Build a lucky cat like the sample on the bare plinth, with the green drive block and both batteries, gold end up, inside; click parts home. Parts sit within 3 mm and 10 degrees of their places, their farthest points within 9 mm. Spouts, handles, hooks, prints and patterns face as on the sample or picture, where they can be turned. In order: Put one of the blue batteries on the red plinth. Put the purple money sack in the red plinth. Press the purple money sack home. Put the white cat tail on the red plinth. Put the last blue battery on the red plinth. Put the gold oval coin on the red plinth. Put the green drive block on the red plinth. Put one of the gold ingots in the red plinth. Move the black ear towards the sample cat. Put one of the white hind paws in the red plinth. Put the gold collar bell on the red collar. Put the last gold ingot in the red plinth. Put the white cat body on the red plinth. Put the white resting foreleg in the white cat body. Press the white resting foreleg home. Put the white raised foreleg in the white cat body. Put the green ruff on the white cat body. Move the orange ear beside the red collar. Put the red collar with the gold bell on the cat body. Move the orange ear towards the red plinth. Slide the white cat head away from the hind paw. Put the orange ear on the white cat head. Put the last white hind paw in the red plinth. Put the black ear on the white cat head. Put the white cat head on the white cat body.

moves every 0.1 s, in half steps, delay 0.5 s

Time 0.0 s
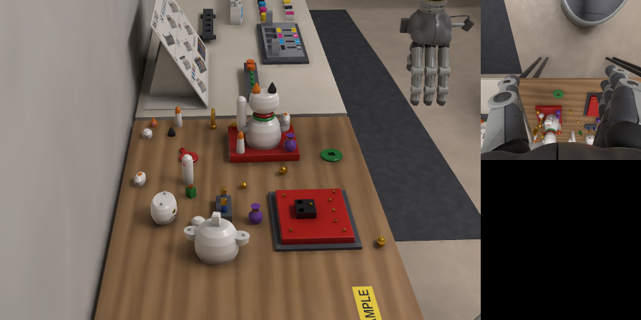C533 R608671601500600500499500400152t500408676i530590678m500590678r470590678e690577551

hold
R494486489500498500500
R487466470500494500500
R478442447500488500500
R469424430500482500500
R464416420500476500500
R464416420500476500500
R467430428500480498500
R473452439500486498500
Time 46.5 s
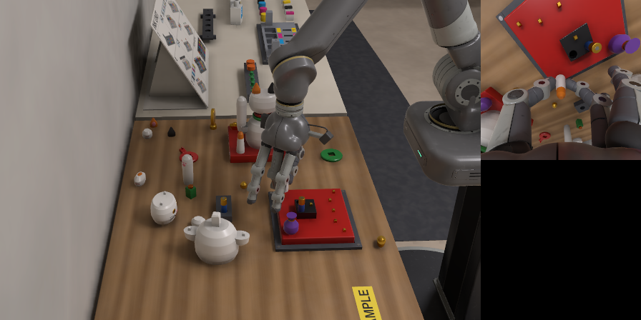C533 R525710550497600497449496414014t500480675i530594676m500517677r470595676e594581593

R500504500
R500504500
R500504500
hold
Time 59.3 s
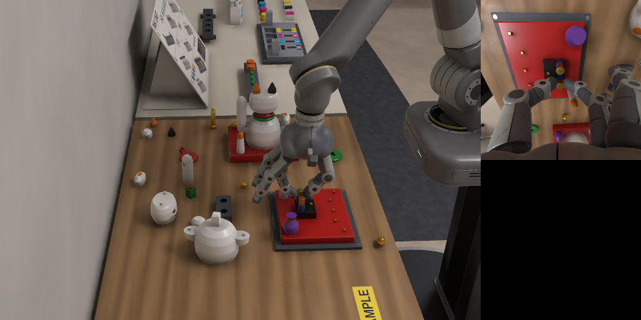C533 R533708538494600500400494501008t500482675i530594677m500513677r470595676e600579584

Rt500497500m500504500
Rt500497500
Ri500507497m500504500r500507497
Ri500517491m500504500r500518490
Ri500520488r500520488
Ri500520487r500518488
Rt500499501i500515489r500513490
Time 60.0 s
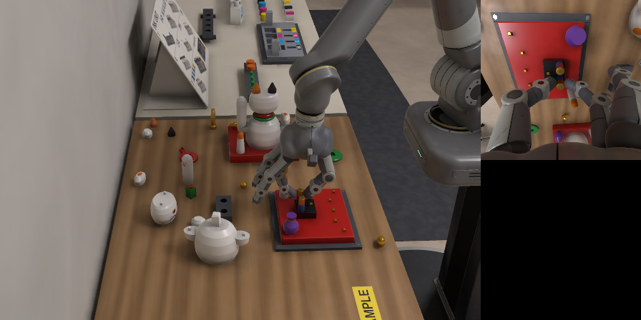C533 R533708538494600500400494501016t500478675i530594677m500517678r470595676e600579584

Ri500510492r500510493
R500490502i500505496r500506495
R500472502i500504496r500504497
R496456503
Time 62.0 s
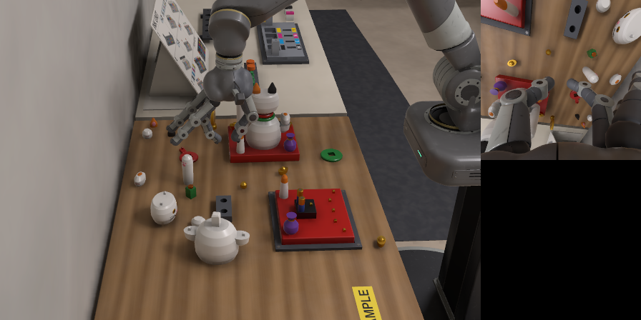C533 R489693577496600498404495474023t500476676i530625657m500522678r470625657e583586596

R498498620500482500500
R500506619500484500500
R503518613500486500500
R503532590502490500500
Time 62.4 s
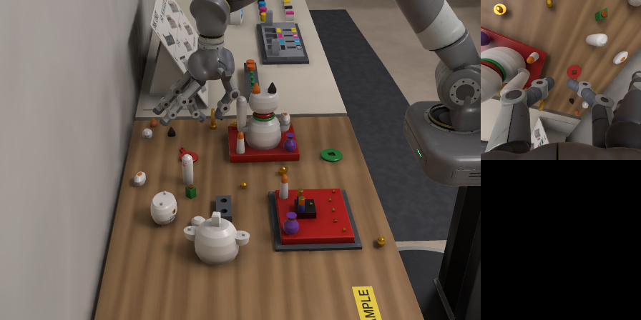C533 R480692602496600497408495460023t500476676i530625657m500522678r470625657e577591605

R503544558502494500500
R500542530
R502528512
R502514502
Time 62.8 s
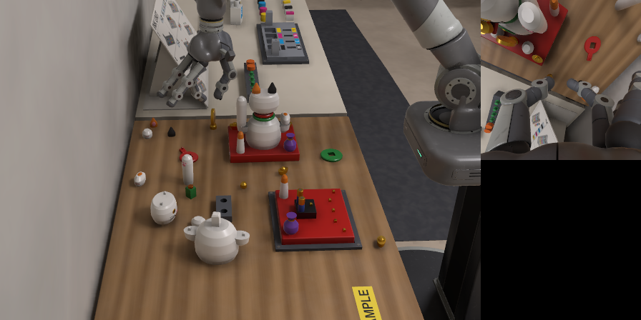C533 R480693625496600497414495450023t500476676i530625657m500522678r470625657e576593616

hold
hold
hold
R500500500
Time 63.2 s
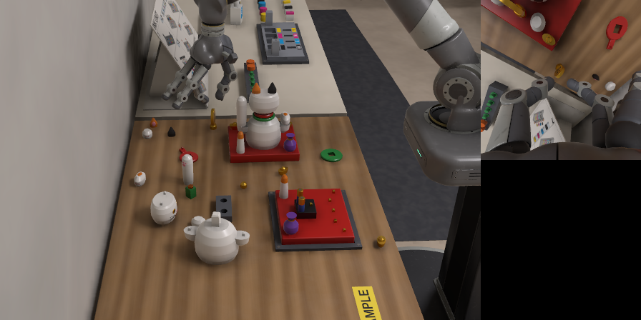C533 R480702640497600497417496445023t500476676i530625657m500522678r470625657e573597622

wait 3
R500500498500498500500
hold
R500498500500498500500
hold
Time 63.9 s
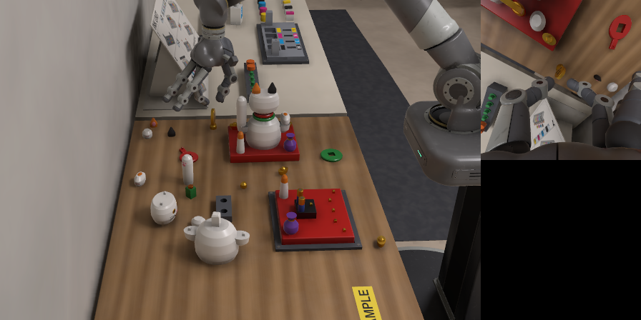C533 R480703640496600497417496445023t500476676i530625657m500522678r470625657e573597622

hold
hold
hold
hold
hold
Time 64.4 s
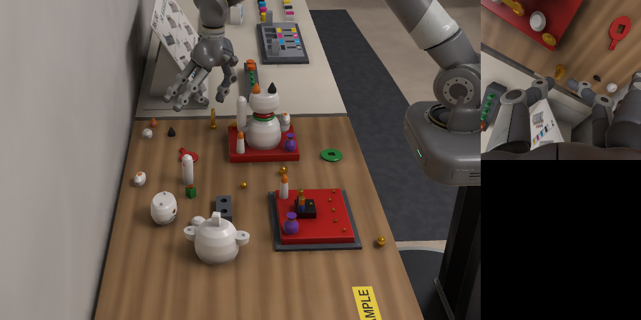C533 R480703640496600497417496444023t500476676i530625657m500522678r470625657e573598622

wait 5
R500506500500530500500
R500512500500562500500
R500514498500574500500
R500514500500572502500
R500524500500556502500
R500534500500538500500
R500534500500520500500
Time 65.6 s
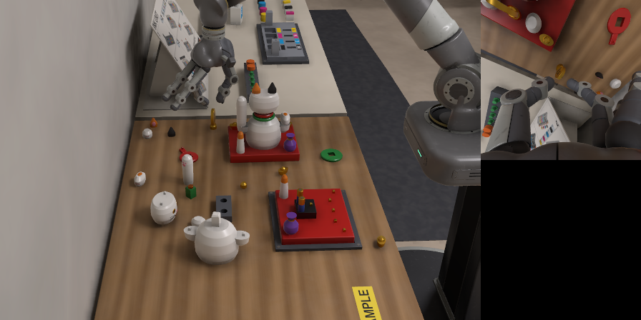C533 R480704640496600498409496458023t500476676i530625657m500522678r470625657e573597622

R500526500
R500512500
R500504500
hold
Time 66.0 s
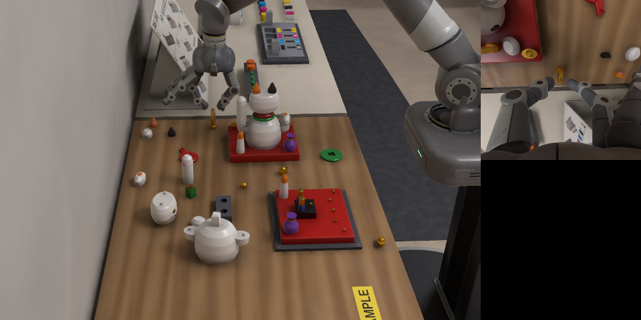C533 R480707640495600500400495502023t500476676i530625657m500522678r470625657e571598618

R502500500
Rt500505500m500497501
Rm500496501
Rt500506500m500495500
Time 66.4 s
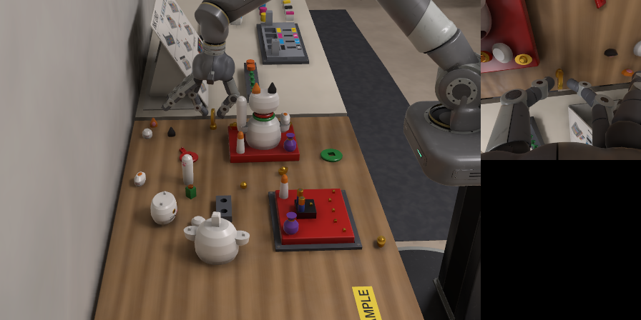C533 R480713640495600500401495511023t500476676i530625657m500522678r470625657e569599617

Rt500506500m500494500
Rt500505500m500494500
Rt500505500m500494500
Rt500505500m500494500
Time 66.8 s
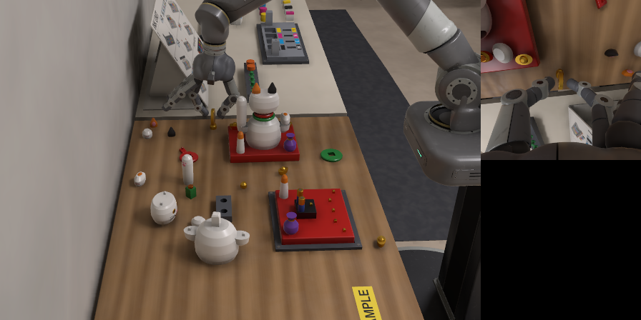C533 R480713640495600500401495510020t500477676i530625657m500521678r470625657e569599617

Rt500501499m500498499
Rt500512495i500496503m500481491r500498502
Rt500523488i500493506m500464479r500494505
R500496500t500531482i500493506m500454469r500491507
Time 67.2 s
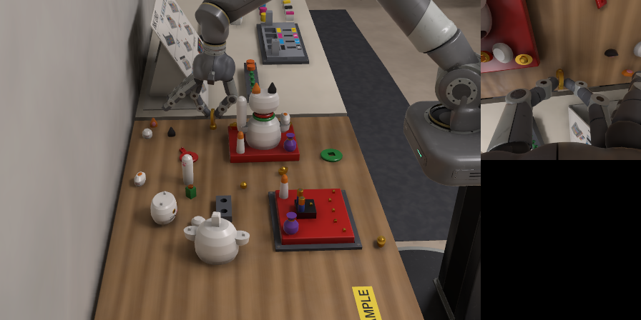C533 R480713640495600500401495510007t500484676i530625657m500514679r470625657e569599617

R500482500i500492506r500492507
R500464498t500530483i500492506r500492506
R502442490i500492506r500492506
R503426477i500492505r500492505
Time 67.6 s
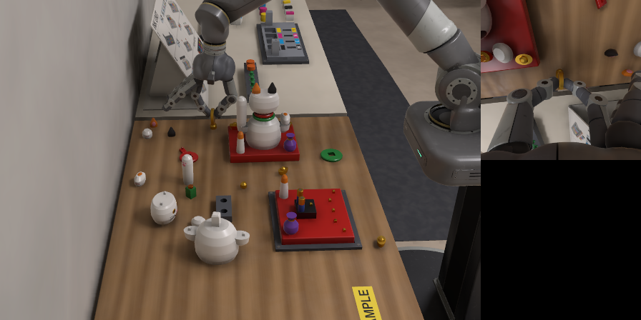C533 R480713640495600500401495510003t500486676i530623658m500512678r470624658e569599617

R504424459i500492505r500492505
R507432438500498498500i500492505r500493505
R512444415500496498500i500492505r500492504
R513456397500496500500i500492505r500495503
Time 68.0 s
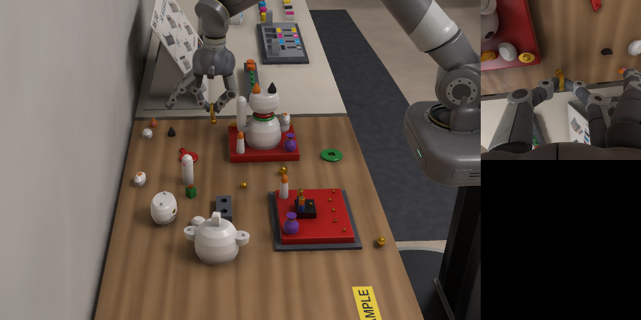C533 R480707640495600500401495510001t500487675i530614666m500511678r470614666e570598617

R516470390500496500500i500494503r500500499
R515482386500494498500r500498501
R517490384
R521496384500496500500i500498500m500455469r500495502
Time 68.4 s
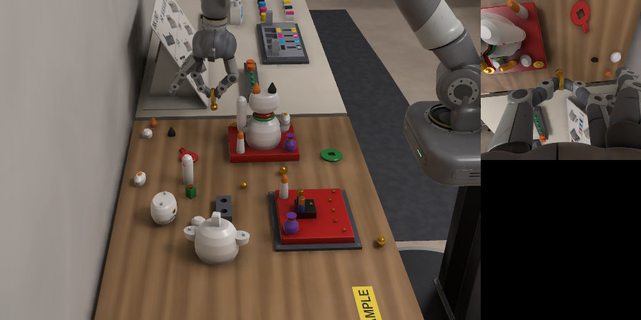C533 R482692629495600500401495509001t500487675i530605672m500511678r470606672e576592612

R530498388500496500500
R541498393498496498500i500498501
R553498397498494498500r500497501
R566498403500494500500
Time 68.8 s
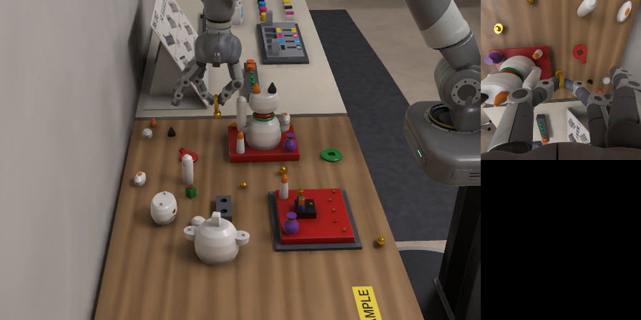C533 R485686604495600500400495506001t500487675i530597676m500511678r470601674e582587603

R578498412500496500500
R583498419498496500500
R590498428498496500500
R597498433500496498500
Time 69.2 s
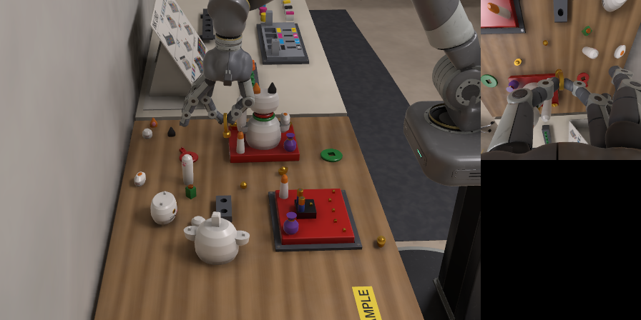C533 R492685579495600500400495502001t500487675i530595676m500511678r470597675e587584595

R600500439500496498500
R601504443500494498500
R601510447
R599520447500496498500
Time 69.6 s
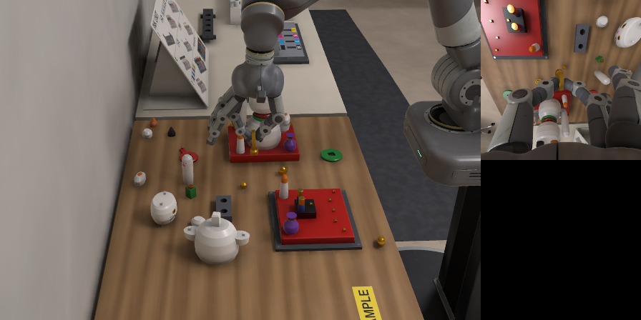C533 R510685560494600500400494499001t500487675i530595676m500511678r470595676e598579591

R588538453500496498500
R573554463
R547558475
R523554489
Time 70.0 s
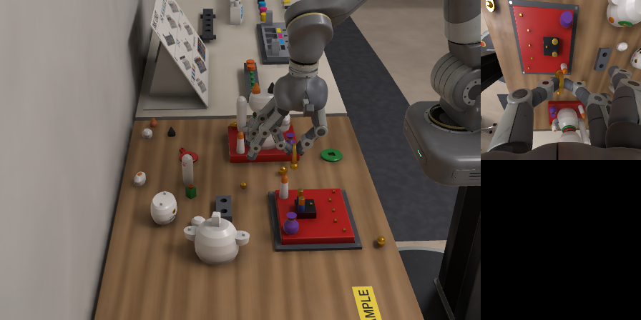C533 R529685548495600500400495496001t500487675i530595676m500511678r470595676e613575590

R508540497
R502522498
R500508500
hold
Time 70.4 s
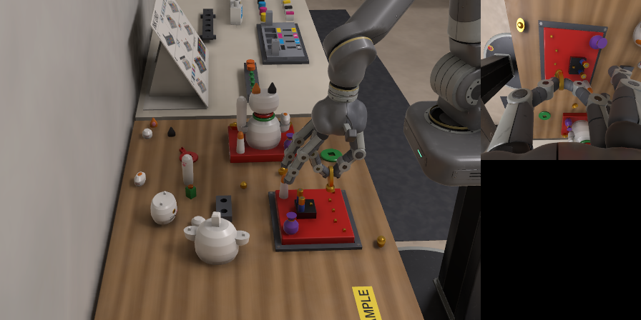C533 R549693537495600500400495494001t500487675i530595676m500511678r470595676e620574589

hold
hold
hold
R502506500501498508500
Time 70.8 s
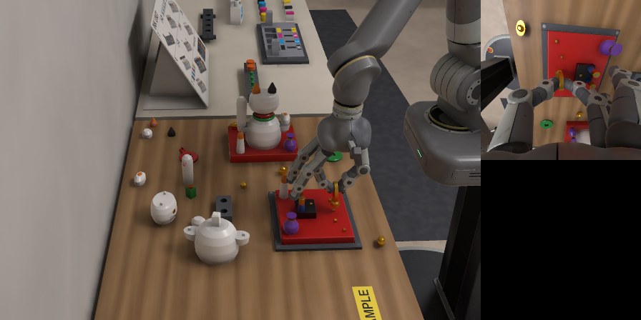C533 R552702535495600500400495494001t500487675i530595677m500511678r470595676e616575587

R504512499504496512500
R504512499501498508500
R500510500501500504500
R498508500
R500508500
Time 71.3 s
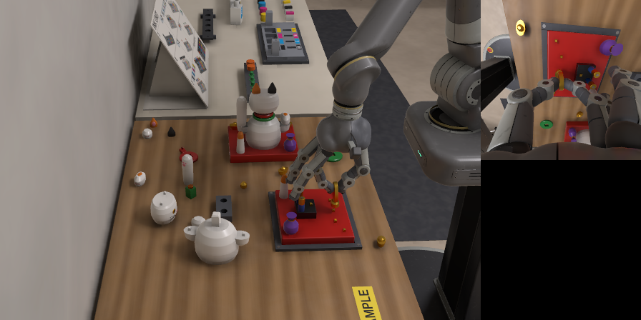C533 R552702536496600500400496494001t500487675i530595677m500511678r470595676e616575587

R500508500
R500506500
R500504500
hold
